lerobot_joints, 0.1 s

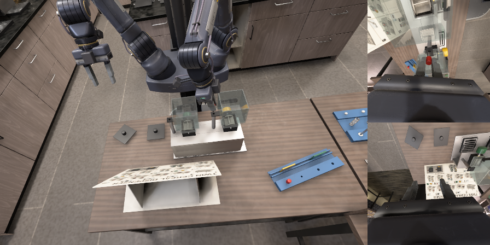R joints -27 -13 -20 107 -28 69 10, 377 -298 402, 34 0 -94, 0 100 0, 56. L joints -52 37 -35 89 -14 69 102, 470 91 294, 7 25 -97, -96 26 0, 14. Torso joints 572. Base. Camera 896 22 832, -56 -7 -83, 6 99 -13
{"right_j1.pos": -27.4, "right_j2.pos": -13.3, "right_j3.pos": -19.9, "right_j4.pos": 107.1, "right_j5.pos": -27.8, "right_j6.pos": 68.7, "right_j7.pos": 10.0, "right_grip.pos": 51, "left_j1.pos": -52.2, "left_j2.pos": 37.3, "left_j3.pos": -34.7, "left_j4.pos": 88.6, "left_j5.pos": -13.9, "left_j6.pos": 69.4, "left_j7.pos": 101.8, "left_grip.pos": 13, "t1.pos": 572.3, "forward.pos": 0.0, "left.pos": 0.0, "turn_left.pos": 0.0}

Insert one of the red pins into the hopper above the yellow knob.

{"right_j1.pos": -27.4, "right_j2.pos": -13.3, "right_j3.pos": -19.9, "right_j4.pos": 107.0, "right_j5.pos": -27.7, "right_j6.pos": 68.7, "right_j7.pos": 9.9, "right_grip.pos": 51, "left_j1.pos": -52.4, "left_j2.pos": 37.5, "left_j3.pos": -34.9, "left_j4.pos": 88.6, "left_j5.pos": -14.1, "left_j6.pos": 69.3, "left_j7.pos": 102.2, "left_grip.pos": 0, "t1.pos": 572.3, "forward.pos": 0.1, "left.pos": 0.0, "turn_left.pos": 0.0}
